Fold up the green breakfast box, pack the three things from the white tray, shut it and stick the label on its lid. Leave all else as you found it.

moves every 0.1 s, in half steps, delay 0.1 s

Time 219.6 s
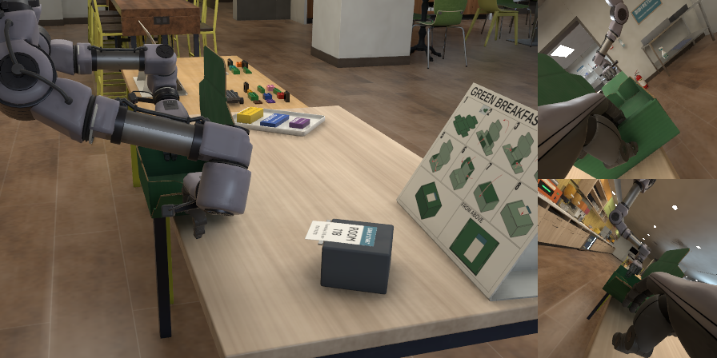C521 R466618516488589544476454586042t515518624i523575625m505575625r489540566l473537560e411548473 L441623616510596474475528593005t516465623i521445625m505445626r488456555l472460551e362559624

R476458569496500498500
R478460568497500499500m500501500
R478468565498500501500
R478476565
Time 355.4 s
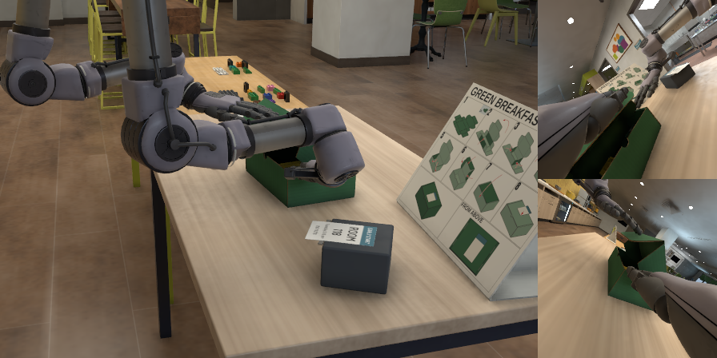C521 R522626548493595530499470595031t555604574i531645595m505654601r480645598l456620588e459569476 L483606593543588482419547535029t556396574i530357597m505347602r480356599l456378585e379566566

Rm500490511 L451490494r500499499
L441506498
L437516503r500499499
Rm500491509 L439524509498502504500
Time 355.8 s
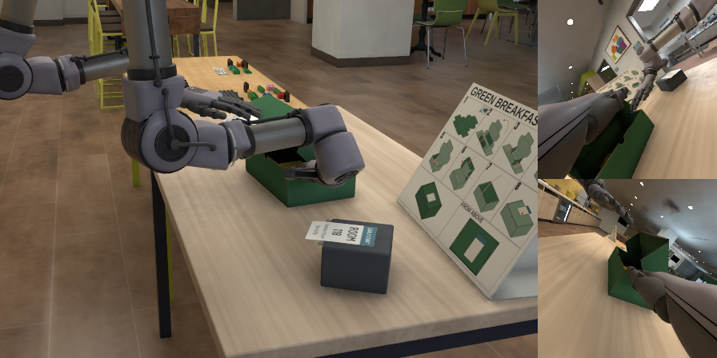C521 R522626548493595530499470595031t555604574i531645595m505654602r480645598l456620588e459569476 L472605593542589481419546535029t556396574i530357597m505347602r480355598l456378585e368564568

L448528513491506511500
L461530517484510520500
Rm500490509 L465530519481510525500
Rl500499501 L469526516483508521500
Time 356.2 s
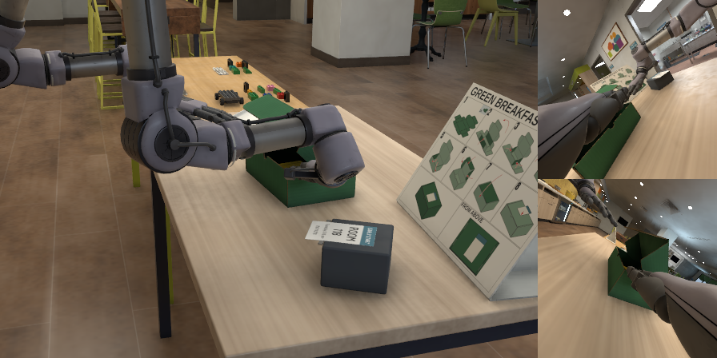C521 R522626548493595530499470595031t555604574i531645595m505653602r480645598l456620588e459569476 L461612595531591472416540536029t556396574i530357597m505347602r480355598l456378585e359560578

Rl500502497 L483514507491506511500
Rm500490510
hold
hold
